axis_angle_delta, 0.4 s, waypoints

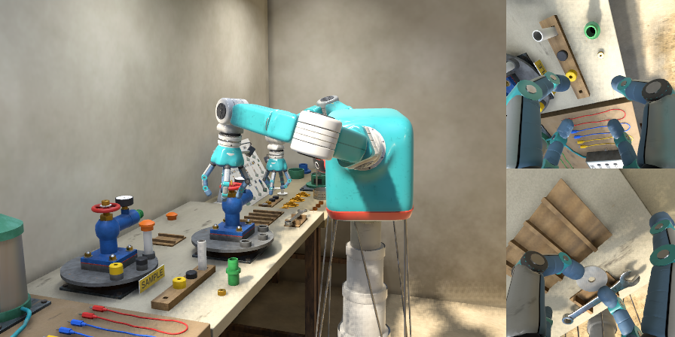R 330 -396 109, 0 1 -100, -98 20 0, 25, tips 0 -18 111, 79 0 120, 0 20 111, -79 0 120. L 386 378 275, 14 0 -99, -97 -22 -14, 62, tips 0 38 123, 37 0 123, 0 -38 123, -38 0 123. Base. Camera 101 1750 605, 15 -97 -19, -99 -15 -2

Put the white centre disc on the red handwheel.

right position: 0.9 4.3 10.5; rotation: -0.12 0.05 0.99 4.3; gripper: 1.0; thumb: 0.0 0.2 -0.2; index: 0.0 0.0 0.0; middle: 0.0 -0.4 -0.2; ring: 0.0 0.0 0.0
left gripper: 6.2; thumb: 0.0 -0.1 0.0; index: 0.0 0.0 0.0; middle: 0.0 -0.1 0.0; ring: 0.0 0.0 0.0
base: 0.0 0.0 0.0
